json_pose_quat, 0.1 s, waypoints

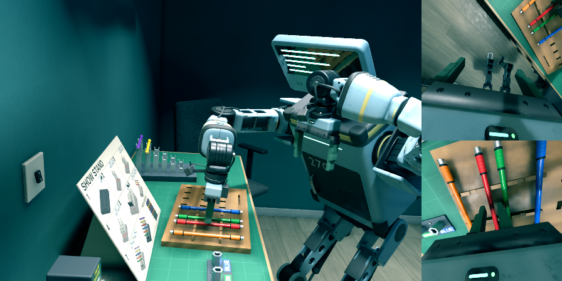R 593 -36 60, 8 -5 -100, -57 -82 -1, 24. L 398 169 289, 0 0 -100, 0 -100 0, 110. Base. Camera 1175 856 601, -52 -81 -27, -85 52 6
{"right": {"position": [0.593, -0.036, 0.060], "rotation": [0.011, 0.953, -0.300, 0.044], "gripper": 0.024}, "left": {"position": [0.398, 0.169, 0.289], "rotation": [0.001, 1.000, 0.001, 0.000], "gripper": 0.110}, "base": [0.000, 0.000, 0.000]}

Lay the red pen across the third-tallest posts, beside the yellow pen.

{"right": {"position": [0.593, -0.036, 0.043], "rotation": [0.010, 0.952, -0.304, 0.036]}}
